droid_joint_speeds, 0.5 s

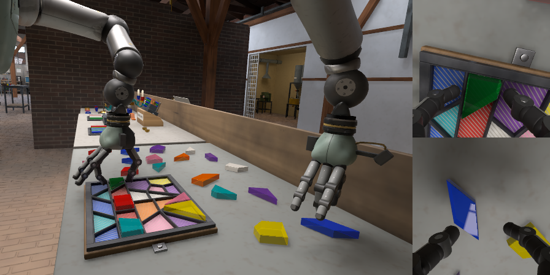R joints 90 26 -116 53 -71 16 -74, 652 -306 74, -4 -1 -100, -97 -23 4, 52, tips 0 -36 145, 23 102 129, 0 34 147, -23 102 129. L joints 89 28 -120 126 -65 -16 4, 334 120 36, -4 -1 -100, 100 -1 -4, 51, tips 0 36 145, 23 -98 133, 0 -33 146, -23 -98 133. Torso joints 850. Base. Camera 155 -595 298, 54 82 -19, 84 -54 5

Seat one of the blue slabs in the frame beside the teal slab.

[0.00, 0.00, 0.00, 0.00, 0.00, 0.00, 0.00, 0.58, 0.000, 0.000, 0.000, 0.000, 0.000, 0.000, 0.000, 0.000, 0.000, 0.000, 0.000, 0.000, 0.14, 0.18, 0.06, 0.10, -0.07, 0.13, 0.01, 0.60, 0.000, 0.000, 0.000, 0.000, -0.002, -0.002, 0.000, 0.000, 0.000, 0.000, -0.002, -0.001, 0.000, 0.000, 0.000, 0.000]
